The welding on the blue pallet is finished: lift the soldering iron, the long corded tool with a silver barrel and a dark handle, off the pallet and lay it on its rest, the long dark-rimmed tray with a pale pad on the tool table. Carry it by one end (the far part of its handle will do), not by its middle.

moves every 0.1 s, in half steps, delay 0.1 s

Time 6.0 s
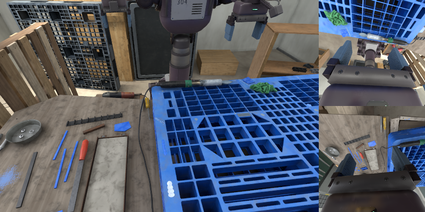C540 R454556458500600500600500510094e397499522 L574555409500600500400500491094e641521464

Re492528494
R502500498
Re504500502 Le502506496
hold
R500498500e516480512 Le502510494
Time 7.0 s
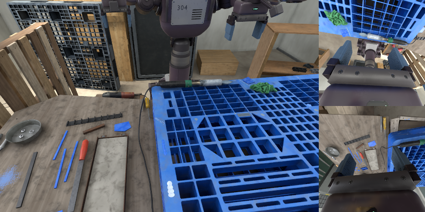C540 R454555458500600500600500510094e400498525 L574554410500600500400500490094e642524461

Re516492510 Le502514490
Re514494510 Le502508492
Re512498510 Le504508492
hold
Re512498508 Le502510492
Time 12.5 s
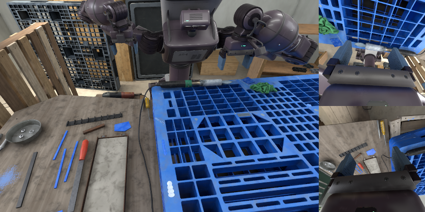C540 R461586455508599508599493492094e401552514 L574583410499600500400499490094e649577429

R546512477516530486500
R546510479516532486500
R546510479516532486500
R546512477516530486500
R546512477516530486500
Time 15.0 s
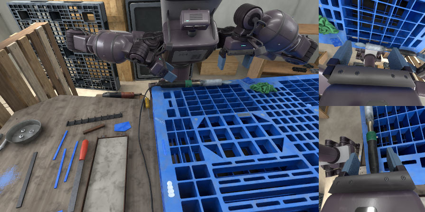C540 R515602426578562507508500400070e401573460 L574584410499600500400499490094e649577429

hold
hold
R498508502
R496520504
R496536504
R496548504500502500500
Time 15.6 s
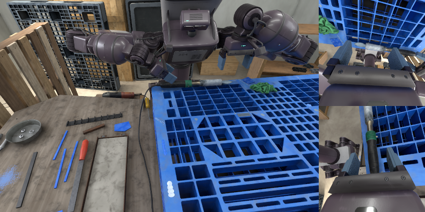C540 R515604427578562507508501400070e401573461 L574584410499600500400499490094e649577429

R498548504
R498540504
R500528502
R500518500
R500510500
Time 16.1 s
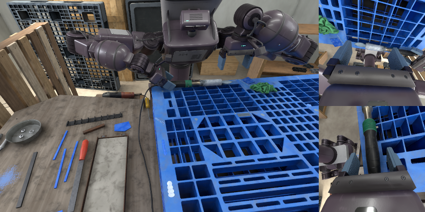C540 R515615427579562506507501400070e401576461 L574584410499600500400499490094e649577429

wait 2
R500500500500500500460
R500500500500500500460
R500500500500500500460
hold
R500500500500500500460
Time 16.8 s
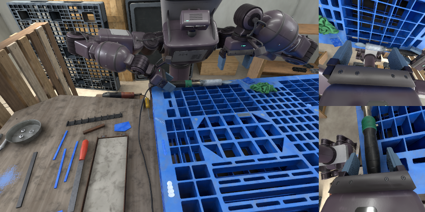C540 R515616427578562506507501400056e401576461 L574584410499600500400499490094e649577429

R500500500500500500460
R500500500500500500465
hold
hold
hold
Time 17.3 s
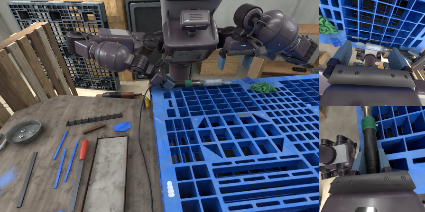C540 R515616427578562506507501400035e401576461 L574584410499600500400499490094e649577429

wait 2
R500494500
R500486500
R500472498
R500460498
R502448500
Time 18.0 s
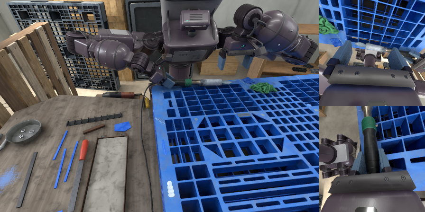C540 R514611427577563506507501400035e401574461 L574584410499600500400499490094e649577429

R502444500
R500454500
R502470500
R502486500
R502492498
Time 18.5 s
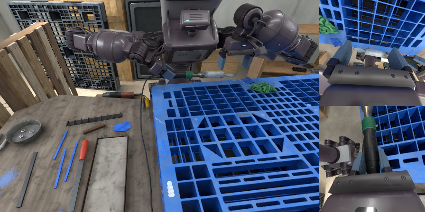C540 R514602427577563506507501400035e401572462 L574584410499600500400499490094e649577429

hold
R502496500500500494500
hold
R502498500500500492500 L500500500
hold
hold
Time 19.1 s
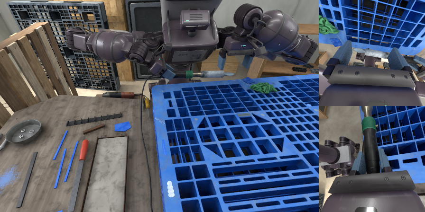C540 R514602427578562506507500400035e401571463 L574584410499600500400499490094e649577429

hold
hold
R502496500
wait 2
R496496494
R488496486500502494500
R472496472500506494500
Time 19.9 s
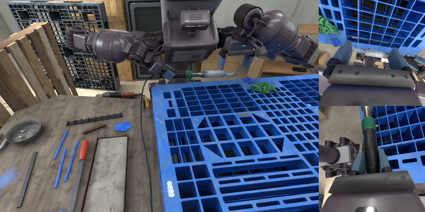C540 R513602426579561506507500400035e400571464 L574584410499600500400499490094e649577429

R458496459502512496500
R447496445502522496500
R441498437500532496500
R437496433500538496500e499466544
R435496433500538496500e500476536
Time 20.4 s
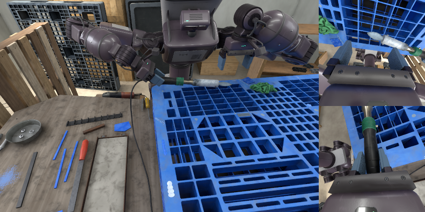C540 R499602411578561489485501401035e399562474 L574584410499600500400499490094e649577429

R435496433498538496500e500480532
R435496435498540496500e506478524
R435496435500540496500e506480518
R435496433500538498500
R435496435498538498500
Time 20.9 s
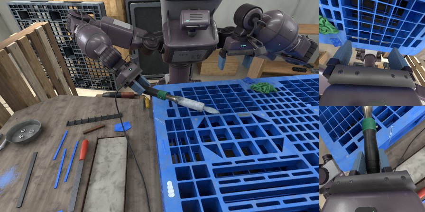C540 R481602394569562462451502413035e400557480 L574584410499600500400499490094e649577429

R435494435498538496500
R435496435498538496500
R435502435496538498500
R435510435496538498500
R439514441496536498500
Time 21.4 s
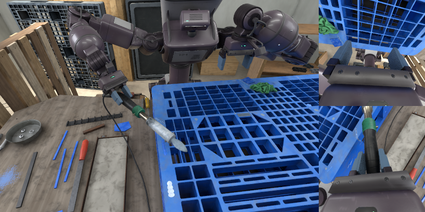C540 R463603377551562441424502436034e401554479 L574584409499600500400499490094e649577429

R455514457496526498500
R472512474496516496500
R480510482496512496500e516478488
R480512482496514498500e528458484
R480512482498514500500e532456480
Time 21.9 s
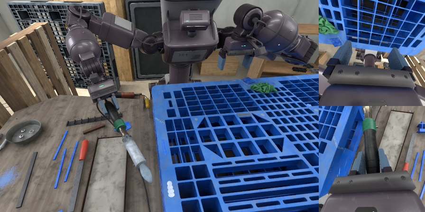C540 R455607369540562432413502451034e405549475 L573584410499600500400499490094e649577429

R480512484496514498500e530462480
R476522482496516498500e540458472
R474532480496520500500e550456463
R472538478496524500500e555464457
R472546480496526498500e559472449
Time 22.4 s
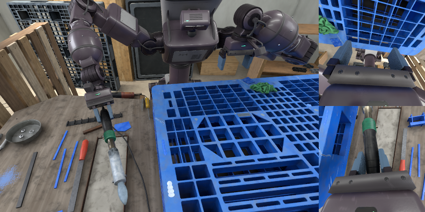C540 R449615363527563427406501466034e418538466 L574584409499600500400499490094e649577429

R474556482496530496500e569480433
R476574486496530498500e561500427
R480592486496526500500e533532430
R484598492496518500500e499556446
R490590500e470574464
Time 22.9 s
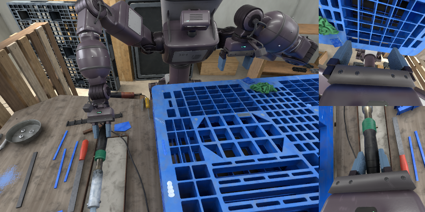C540 R444637358509563423401501489034e430540448 L573584409499600500400499490094e649577429

R496580504494502498500e460576478
R496566502e470560484
R498546502e484542484
R500524502e492530494
R500514502e490520498
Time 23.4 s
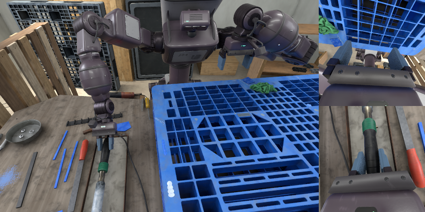C540 R443654359509563423401502490034e426553443 L574584410499600500400499490094e649577429

Re492510502
R500498502492500500500e492510502
Re492506504
Re492506504
R500496498492500502500e492506504
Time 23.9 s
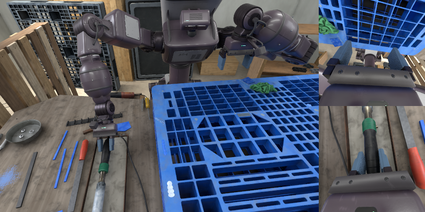C540 R443655359509563422401502490034e426554442 L573584409499600500400499490094e649577429

Re494502504
R502498500e492506504
R504508500e492514500
R504518498e488524498
R506520496e488530496
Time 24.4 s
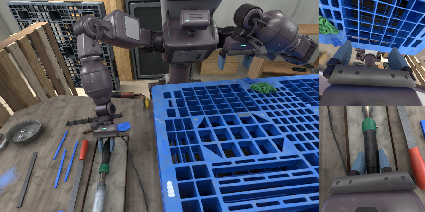C540 R444657359508562422401500490034e426556441 L573584410499600500400499490094e649577429

R504520498e488526498
R502516500e494520496
R500512502e498512496
R500508500e500504498
R500508500502500500500e502500498
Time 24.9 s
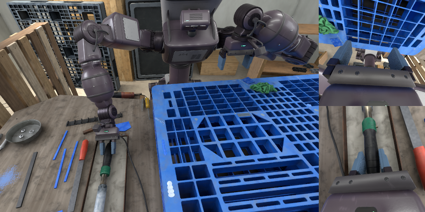C540 R444660358508559419400500490034e424560441 L574584410499600500400499490094e649577429

Re500500500
hold
hold
R500508500508500500524
hold
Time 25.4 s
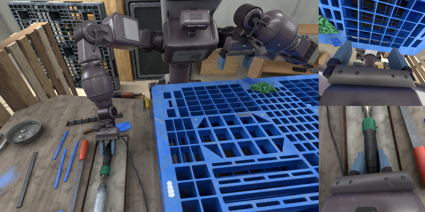C540 R444660358508559420400500490034e424560440 L574584410499600500400499490094e649577429

hold
hold
hold
hold
hold
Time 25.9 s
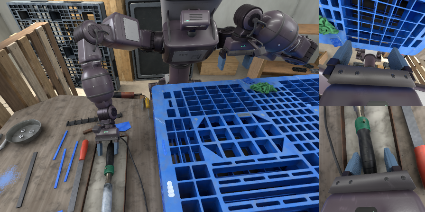C540 R444661358508561421400500490058e425560440 L574584410499600500400499490094e649577429

hold
R500498498
R500492500
R500480500
R500464500
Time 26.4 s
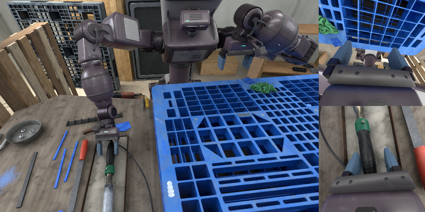C540 R444659358508561421400500490058e425558441 L574584410499600500400499490094e649577429

R502446502500500500536
R500430508e506442528 Le500500500
R498420520e512430536
R498418532e511424546
R498426540e507432552
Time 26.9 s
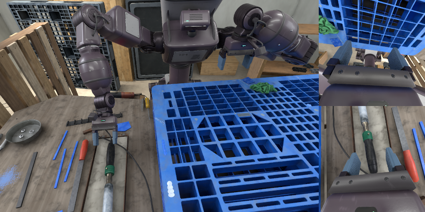C540 R444641362508561421401500490081e426543450 L574584410499600500400499490094e649577429

R497436542e503444552
R496452536e501456546
R498468524e504468532
R500482516e502484518
R500494506e502492508
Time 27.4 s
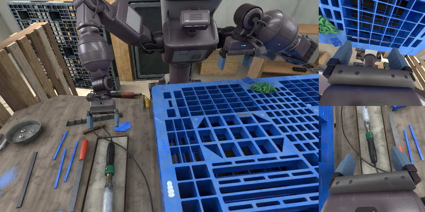C540 R443629370508561421400500490094e426533460 L574583410499600500400499490094e649577429

Re500498502
R500498500
R500498500
hold
hold
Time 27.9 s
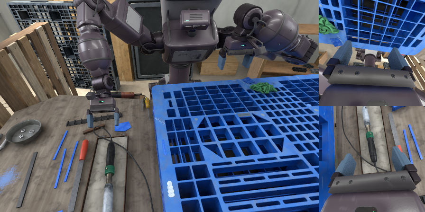C540 R443628370508561421400500490094e426533460 L574583410499600500400499490094e649577429

R498502498
hold
hold
hold
hold
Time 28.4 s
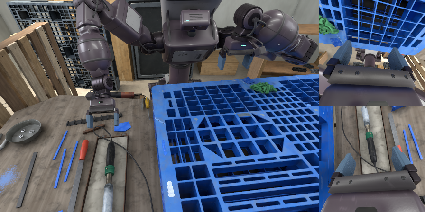C540 R443629370508561421400500490094e426533460 L574584410499600500400499490094e649577429

hold
hold
hold
hold
hold
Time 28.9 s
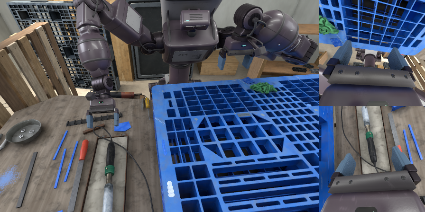C540 R443629370508561421400500490094e426533460 L574584410499600500400499490094e649577429

done
